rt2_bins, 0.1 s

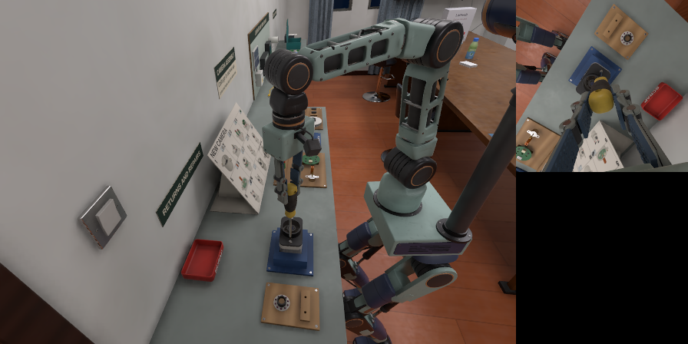R 407 184 303, 0 0 -100, 72 69 0, 31. Base. Camera 438 657 731, 7 -79 -61, -100 -3 -7

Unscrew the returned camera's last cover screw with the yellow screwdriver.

0 128 128 128 128 128 85 255 128 128 128
